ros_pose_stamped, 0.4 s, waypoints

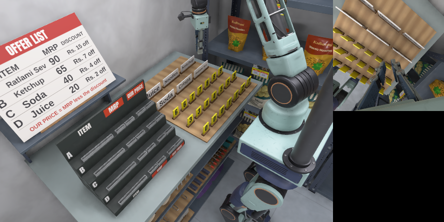R 531 -205 215, 0 0 -100, 79 -61 0, 20. Base. Camera -94 656 847, 52 -48 -70, -75 -66 -10
pose: {position: {x: 0.5309, y: -0.2054, z: 0.2155}, orientation: {x: -0.898, y: -0.440, z: 0.001, w: 0.001}}
gripper: {position: 0.0198}
base: {forward: 0.0000, left: 0.0000, turn_left: 0.000}

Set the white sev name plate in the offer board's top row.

pose: {position: {x: 0.5548, y: -0.2491, z: 0.1489}, orientation: {x: -0.779, y: -0.627, z: -0.004, w: 0.000}}
base: {forward: -0.0001, left: -0.0002, turn_left: 0.000}
